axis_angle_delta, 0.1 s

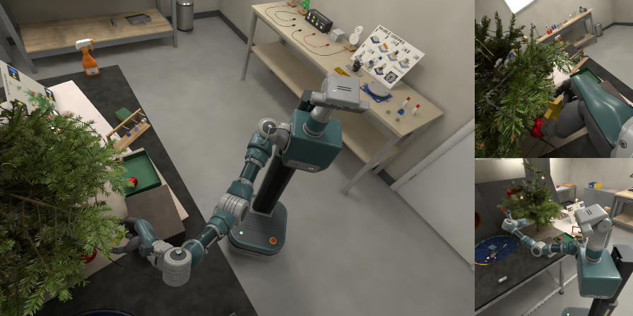R 596 -546 356, 24 -87 -43, -96 -26 0, 38, tips 15 10 125, 15 83 125, 6 44 74, -10 39 64, -22 41 57. Base. Camera 806 -261 1137, -61 0 -80, -19 97 15

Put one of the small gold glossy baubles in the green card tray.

position: -0.1 0.1 0.0; gripper: 3.8; thumb: 0.0 0.0 0.0; index: 0.0 0.0 0.0; middle: 0.0 0.0 0.0; ring: 0.0 0.1 0.2; little: 0.1 -0.2 0.2
base: 0.0 0.0 0.0
